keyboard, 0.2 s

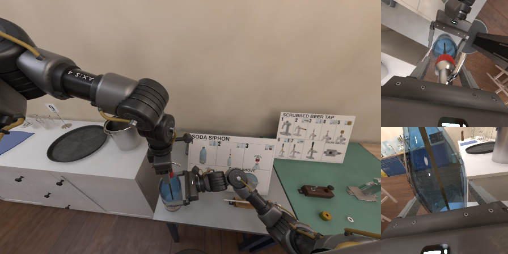R -90 563 250, -98 21 -7, -7 0 100, 110. L -85 415 250, 0 100 0, 17 0 -99, 68. Base. Camera 698, 0 64 77, 100 0 0

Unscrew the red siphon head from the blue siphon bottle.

L> f1
